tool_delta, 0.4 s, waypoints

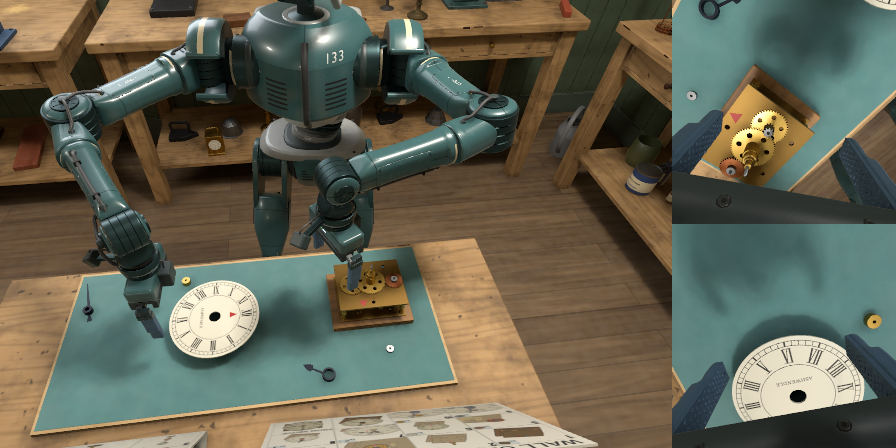R -328 726 465, -1 100 1, -13 -1 99, 110. L 4 670 527, 0 100 0, -54 0 84, 110. Base. Camera 1632, 1 73 68, 100 -1 0

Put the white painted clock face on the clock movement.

R500500500500500500500 L541515511500501419500 B500500500
